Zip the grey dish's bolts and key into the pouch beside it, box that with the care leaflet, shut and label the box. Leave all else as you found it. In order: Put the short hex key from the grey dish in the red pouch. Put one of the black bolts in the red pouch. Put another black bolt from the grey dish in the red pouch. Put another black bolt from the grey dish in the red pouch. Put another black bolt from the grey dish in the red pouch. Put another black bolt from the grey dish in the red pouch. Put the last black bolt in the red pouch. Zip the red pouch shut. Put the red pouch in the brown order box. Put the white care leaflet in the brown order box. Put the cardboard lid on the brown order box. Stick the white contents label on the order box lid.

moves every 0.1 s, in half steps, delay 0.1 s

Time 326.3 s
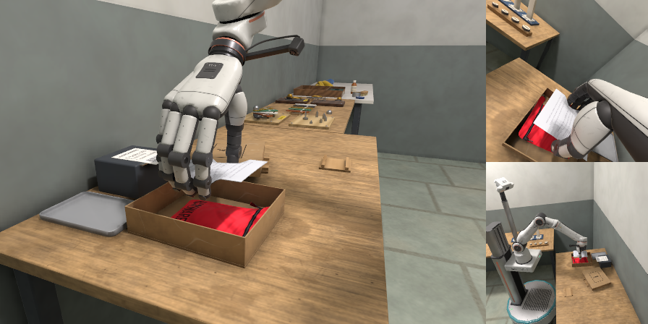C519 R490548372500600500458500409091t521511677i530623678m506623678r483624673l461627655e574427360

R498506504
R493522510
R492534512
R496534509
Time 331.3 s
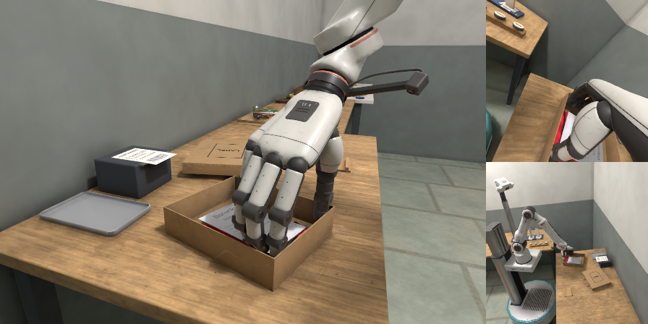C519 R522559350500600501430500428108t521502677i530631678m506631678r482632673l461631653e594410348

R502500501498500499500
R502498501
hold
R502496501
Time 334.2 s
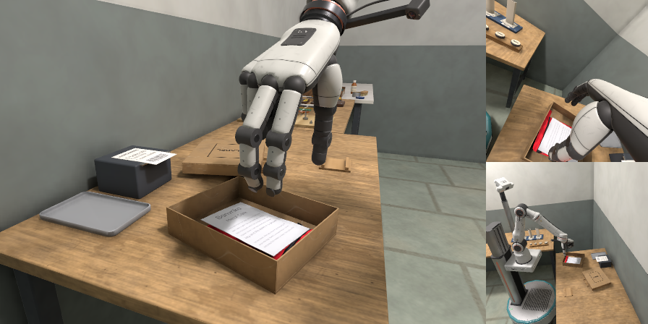C519 R519533354500600500435500424110t521503676i534632678m509636678r486557594l469555585e607404342

R491446518501486498500t500515500i500488500m500488500
R494464513501492498500t500513500i500488500m500488500
Rt500510500i500488500m500488500
R502498501t500509500i500488500m500488500
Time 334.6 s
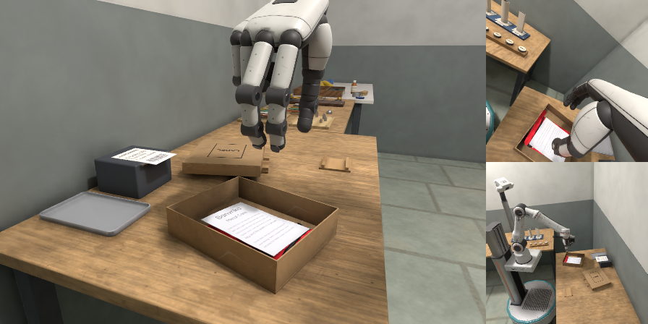C519 R517523357500600501442500419079t521518676i534617678m509621678r486557594l469555585e607404342

Rt500501500i500495500m500489500
Rt500502500i500496500m500495500
Rt500502500m500496500 B501498500
Rt501508499i500495499m500497499r500500499l501501499 B503491500
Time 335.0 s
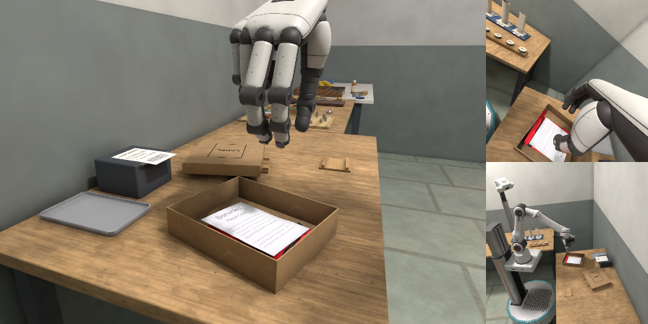C519 R517523357500600500442501419065t521523677i533608678m508609678r486557594l469555585e607404342

Rt500501500i500499500m500498500r501500500l501500500 B505481500
Rt500506500i500497500m500497500r500500499l501500499 B508471500
Rt499498501i500502501m501500501r500500501l500500501 B511462500
B514454501
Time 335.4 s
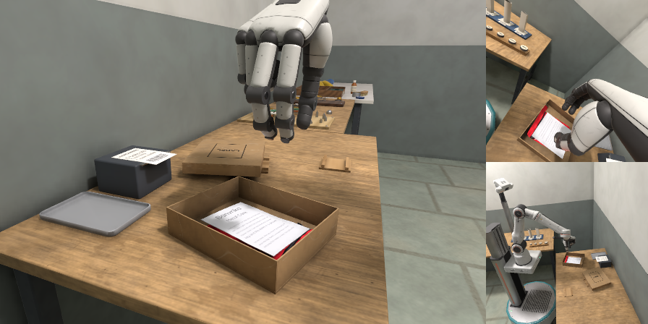C519 R520523367500600501442501419056t522528676i533605678m508606678r486557593l470555584e611404353

Rt500497500i500502500 B516448501
Rm500501500l501500500 B517443501
B518439500
B519436500
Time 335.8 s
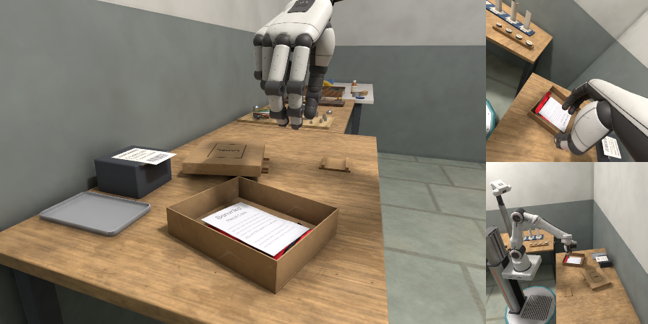C519 R528523390500600501442501419060t521526677i534607678m509607678r486557594l470556585e619404378

R502498501 B519437501
B519437501
B518439500
B516443500
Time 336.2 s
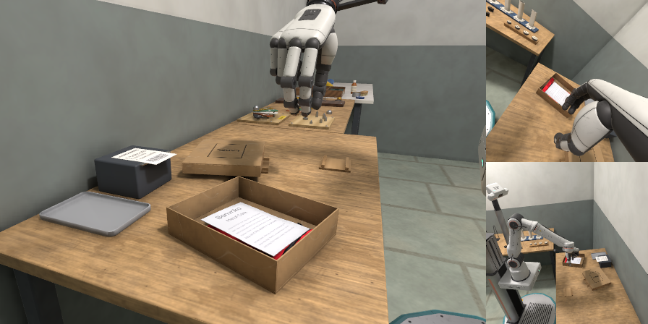C519 R537523417500600500442500419060t521526677i534607678m509607678r486557594l470555585e628404405

B514450501
B513457501
R501500498500498500500 B511465500
R501500498 B508474500
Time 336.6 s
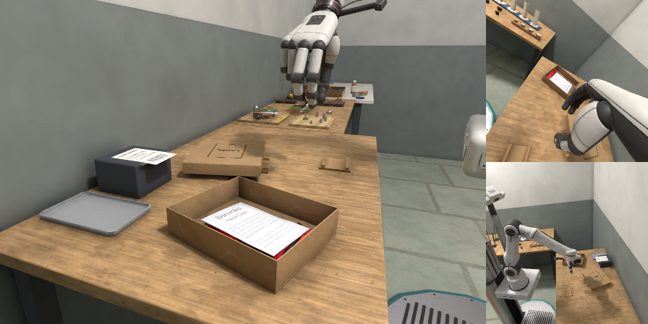C519 R544523438500600500442500418060t521526677i534607678m509607678r486557594l470555585e635404425

B505483500
hold
hold
hold
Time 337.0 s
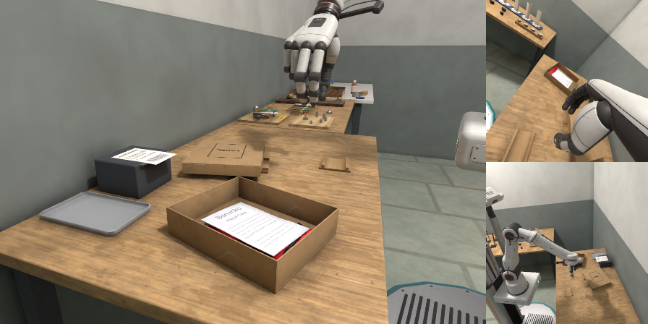C519 R546523444500600500443500418060t521526677i534607678m509607678r486557594l470555585e636404429

hold
hold
hold
hold
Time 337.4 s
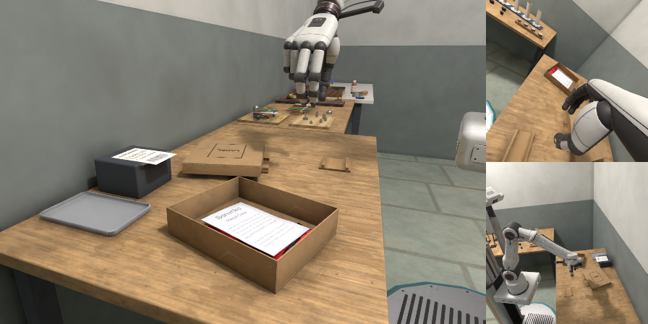C519 R546523444500600500443500418060t521526677i534607678m509607678r486557594l470555585e636404429

hold
R498498499
R492498498500500504500
R485498495499500506500
R478498494500502509500
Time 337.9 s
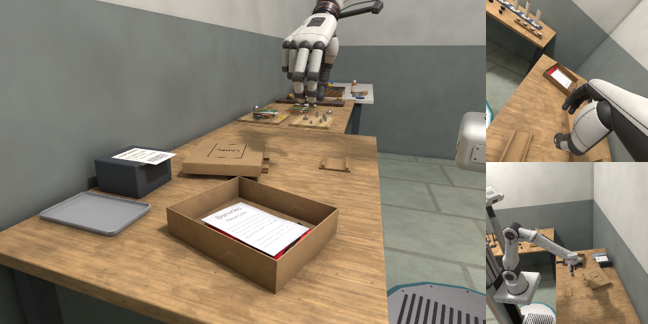C519 R544523443498600500443499418060t521526677i534607678m509607678r486557594l470555585e635405429

R470498492500502513500
R464496492499502515500
R458494491501502516500
R452494493502502519500
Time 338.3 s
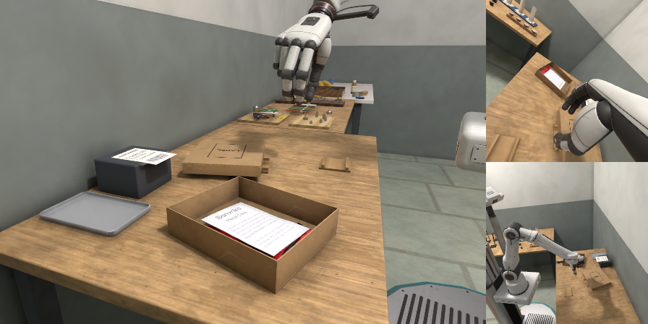C519 R535523442488599501442493419060t521526677i534607678m509607678r486557594l470555585e634405429

R448494493503504521500
R443494495502506523500
R442492496504506524500
R440492500506508525500
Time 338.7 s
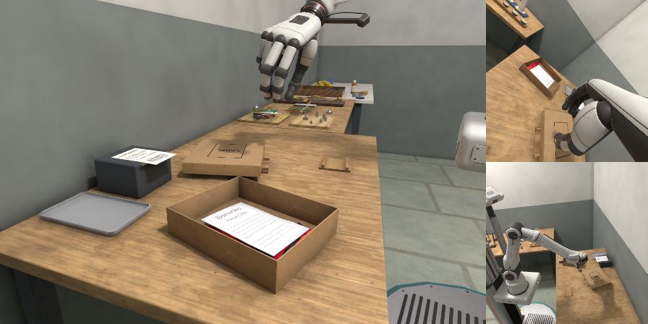C519 R521521441472596504441486421060t521526677i534607678m509607678r486557594l470555585e632406429

R439494502507510523500
R440496505509512522500
R442496510512514521500
R447498512513514519500
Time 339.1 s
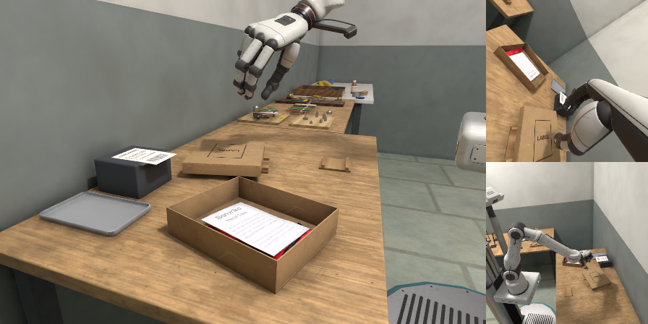C519 R506521443459590514436482425060t521526677i534607678m509607678r486557594l470555585e628407429

R452502517514516518500
R459506520515516514500
R467510522517518510500
R474516523519518507500
